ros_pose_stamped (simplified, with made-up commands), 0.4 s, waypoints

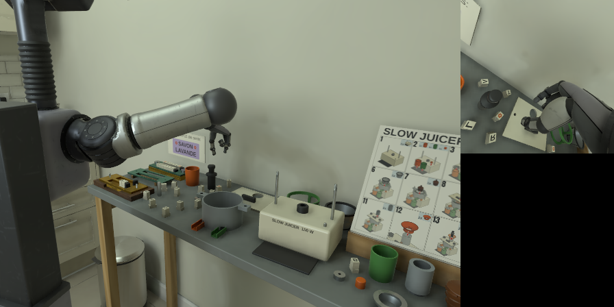R 522 -284 1009, 0 0 -100, 81 -59 0, 22, tips 12 16 105, 13 63 105, 6 37 63, -8 34 55. Base. Camera -548 -673 1331, 91 30 -28, 32 -95 2
pose: {position: {x: 0.5216, y: -0.2841, z: 1.0094}, orientation: {x: 0.892, y: 0.451, z: -0.001, w: 0.000}}
gripper: {position: 0.0216}
thumb: {thumb_x: 0.0125, thumb_y: 0.0158, thumb_z: 0.1047}
index: {index_x: 0.0129, index_y: 0.0630, index_z: 0.1055}
middle: {middle_x: 0.0057, middle_y: 0.0369, middle_z: 0.0627}
ring: {ring_x: -0.0083, ring_y: 0.0338, ring_z: 0.0554}
base: {forward: 0.0000, left: 0.0000, turn_left: 0.000}

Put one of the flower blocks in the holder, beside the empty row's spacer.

pose: {position: {x: 0.5219, y: -0.2841, z: 0.9021}, orientation: {x: 0.892, y: 0.452, z: -0.002, w: 0.000}}
gripper: {position: 0.0217}
thumb: {thumb_x: 0.0127, thumb_y: 0.0160, thumb_z: 0.1047}
index: {index_x: 0.0130, index_y: 0.0626, index_z: 0.1055}
middle: {middle_x: 0.0057, middle_y: 0.0369, middle_z: 0.0628}
ring: {ring_x: -0.0083, ring_y: 0.0338, ring_z: 0.0548}
base: {forward: 0.0000, left: -0.0001, turn_left: 0.000}
